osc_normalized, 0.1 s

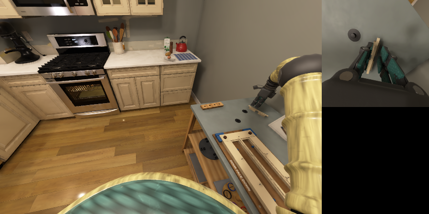R 968 -483 59, 0 0 -100, 77 -64 0, 24. Base. Camera 129 26 618, 69 23 -68, 32 -95 0

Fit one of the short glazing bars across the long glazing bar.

[0.000, 0.003, -0.029, 0.000, 0.000, 0.000, 0.58, 0.000, 0.000, 0.000]
